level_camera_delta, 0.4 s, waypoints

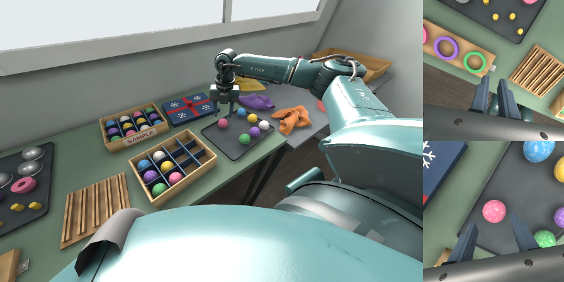R 50 376 497, 1 100 -1, 100 -1 -8, 52. L -498 232 31, 0 100 0, 66 0 75, 15. Base. Head -29 48. Camera 456, 0 74 67, 100 0 0

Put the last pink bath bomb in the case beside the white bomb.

R504500508500500499500 L500500500 B500500500 E501500
